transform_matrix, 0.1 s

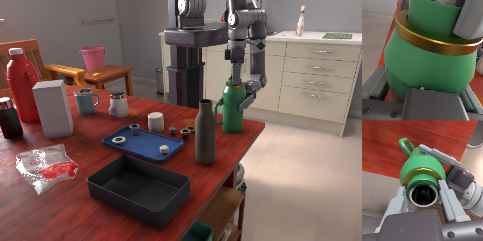R 359 -281 964, 0 0 -100, -59 81 0, 52. L 359 -299 862, 1 -98 -22, -100 -1 0, 86. Base. Camera 894 -1172 1252, -62 66 -41, 74 67 -3
right matrix: -0.811 -0.585 -0.004 0.359 -0.585 0.811 0.000 -0.281 0.003 0.003 -1.000 0.964; gripper: 0.052
left matrix: 0.006 -1.000 0.010 0.359 -0.216 -0.011 -0.976 -0.299 0.976 0.003 -0.216 0.862; gripper: 0.086
base: 0.000 0.000 0.000

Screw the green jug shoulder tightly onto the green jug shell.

right matrix: -0.893 -0.450 -0.006 0.359 -0.450 0.893 0.002 -0.282 0.004 0.005 -1.000 0.964; gripper: 0.041
left matrix: 0.010 -0.999 0.032 0.360 -0.215 -0.034 -0.976 -0.299 0.976 0.003 -0.216 0.862; gripper: 0.073
